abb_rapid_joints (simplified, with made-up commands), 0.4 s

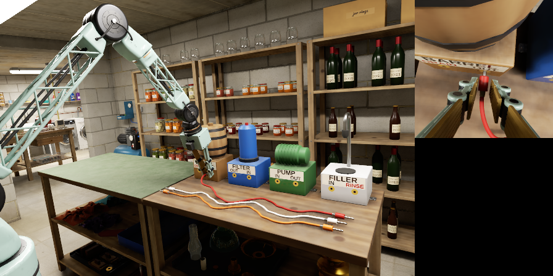R joints 8 39 102 9 19 -16, 914 -104 860, 34 1 -94, -1 -100 -1, 25. Torso joints 16. Base. Camera -120 -923 1263, 78 60 -17, 60 -80 -8
MoveAbsJ [7.9,39.4,101.8,9.3,19.4,-15.5], v10, fine, tool0;
g_MoveTo 25.2;
Set_torso [16.0];
Set_base [0.0,0.0,0.0];

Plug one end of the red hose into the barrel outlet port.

MoveAbsJ [7.9,39.5,102.0,9.3,19.2,-15.5], v10, fine, tool0;
g_MoveTo 25.3;
Set_base [0.0,0.1,0.0];
